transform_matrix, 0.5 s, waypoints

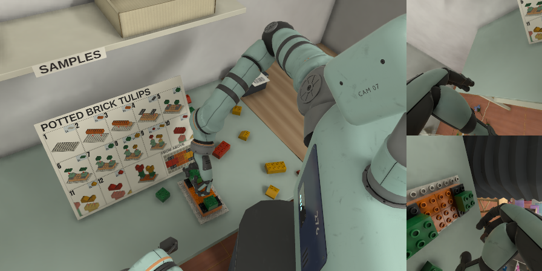R 307 -238 847, 53 18 -83, -64 73 -25, 27, tips 13 12 90, 13 67 91, 5 36 62. L 386 122 1014, 0 0 -100, -100 0 0, 81, tips 13 10 103, 18 -89 104, 3 -90 105. Base. Camera 226 253 1630, 7 -66 -75, -99 -16 4
right matrix: -0.557 -0.641 0.528 0.307 -0.663 0.726 0.180 -0.238 -0.499 -0.250 -0.830 0.847; gripper: 0.027; thumb: 0.013 0.012 0.090; index: 0.013 0.067 0.091; middle: 0.005 0.036 0.062
left matrix: 0.000 -1.000 -0.003 0.386 -1.000 0.000 0.001 0.122 -0.001 0.003 -1.000 1.014; gripper: 0.081; thumb: 0.013 0.010 0.103; index: 0.018 -0.089 0.104; middle: 0.003 -0.090 0.105
base: 0.000 0.000 0.000

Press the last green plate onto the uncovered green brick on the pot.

right matrix: -0.722 -0.325 0.611 0.298 -0.384 0.923 0.038 -0.245 -0.576 -0.207 -0.791 0.850
left matrix: -0.001 -1.000 -0.001 0.386 -1.000 0.001 -0.001 0.123 0.001 0.001 -1.000 1.015
